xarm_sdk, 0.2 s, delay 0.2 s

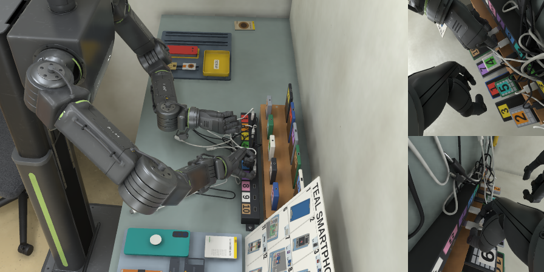R 548 -65 53, 87 4 -50, -1 100 7, 4, tips 15 27 90, 16 50 92, 6 38 55, -8 36 49, -18 34 44. L 484 46 139, 79 60 -14, -61 77 -18, 13, tips 14 -22 90, 14 -57 91, 5 -36 62, -8 -34 56, -18 -33 50. Base. Camera 492 -991 1109, -7 70 -71, 99 11 0
right.set_servo_cartesian([547.7, -64.5, 53.2, 172.2, 59.7, 173.8])
right.set_gripper_position(45)
right.move_thumb(14.7, 26.9, 90.3)
right.move_index(15.6, 49.9, 92.0)
right.move_middle(5.7, 37.6, 55.2)
right.move_ring(-8.1, 35.9, 49.2)
right.move_little(-18.4, 34.5, 44.2)
left.set_servo_cartesian([484.1, 46.3, 139.1, -128.3, 76.9, -90.4])
left.set_gripper_position(133)
left.move_thumb(14.2, -21.6, 90.2)
left.move_index(14.3, -57.3, 91.5)
left.move_middle(5.5, -36.4, 62.5)
left.move_ring(-8.5, -33.8, 55.6)
left.move_little(-18.0, -33.2, 50.2)
base.move(0.0, 0.0, 0.0)

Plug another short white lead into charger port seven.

right.set_servo_cartesian([548.0, -64.7, 52.4, 172.2, 59.7, 173.8])
right.set_gripper_position(1)
right.move_thumb(15.5, 30.8, 89.3)
right.move_index(16.0, 45.9, 90.0)
right.move_middle(5.2, 37.6, 54.6)
right.move_ring(-9.1, 35.8, 48.2)
right.move_little(-18.2, 34.5, 44.3)
left.set_servo_cartesian([484.4, 46.1, 139.0, -128.3, 76.9, -90.4])
left.move_thumb(13.7, -21.1, 90.5)
left.move_index(14.5, -57.6, 91.5)
left.move_middle(5.5, -37.0, 62.4)
left.move_ring(-8.5, -33.9, 55.9)
left.move_little(-17.2, -33.3, 50.2)
base.move(-0.1, -0.2, 0.0)
